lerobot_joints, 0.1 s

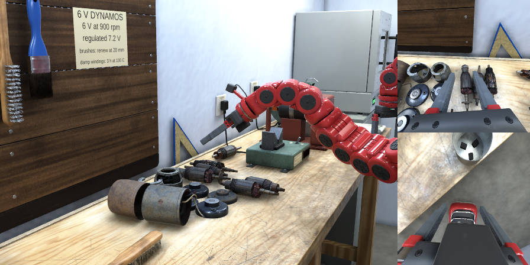R joints 34 33 -36 6 11 -39 44, 593 36 81, 0 0 -100, 0 -100 0, 80. L joints 74 18 -31 20 134 29 -3, 581 684 142, 46 64 -62, 81 -58 0, 43. Torso joints 606. Camera -622 1024 433, 95 -25 -21, -25 -97 0
{"right_j1.pos": 33.6, "right_j2.pos": 33.4, "right_j3.pos": -36.3, "right_j4.pos": 6.4, "right_j5.pos": 11.1, "right_j6.pos": -39.4, "right_j7.pos": 44.2, "right_grip.pos": 100, "left_j1.pos": 73.5, "left_j2.pos": 18.2, "left_j3.pos": -30.7, "left_j4.pos": 19.8, "left_j5.pos": 133.7, "left_j6.pos": 28.9, "left_j7.pos": -3.0, "left_grip.pos": 54, "t1.pos": 606.5}

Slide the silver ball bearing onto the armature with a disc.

{"done": true}
